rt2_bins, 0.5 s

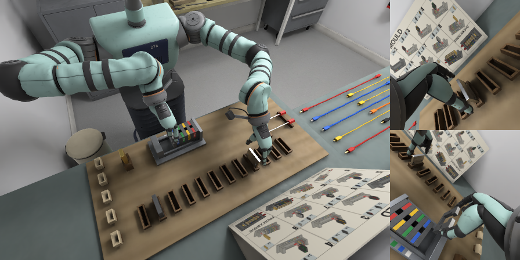R 520 -59 158, -8 1 -100, 100 1 -8, 35, tips 13 7 104, 13 72 105, 5 37 53. L 674 176 87, 0 -1 -100, -100 0 0, 52, tips 12 6 105, 12 -82 106, 5 -36 62. Camera 864 -145 646, -53 26 -81, 45 89 -1

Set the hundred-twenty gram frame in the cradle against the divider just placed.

0 104 123 128 127 134 128 192 128 128 128 128 128 128 128 128 128 128 128 128 128 128 128 89 128 128 128 128 128 128 128 128 128
